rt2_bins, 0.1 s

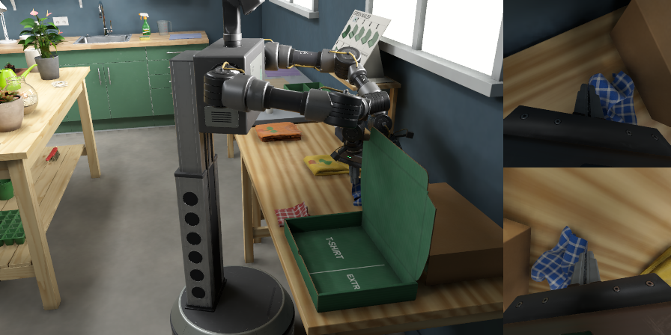R 501 -50 897, 8 11 -99, -82 57 -1, 2. L 670 23 896, 43 -18 -88, -33 -94 3, 2. Base. Camera 459 -1657 1658, -19 89 -41, 98 20 -2

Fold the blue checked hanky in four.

0 128 127 135 127 126 133 255 125 131 136 125 129 139 255 128 128 128
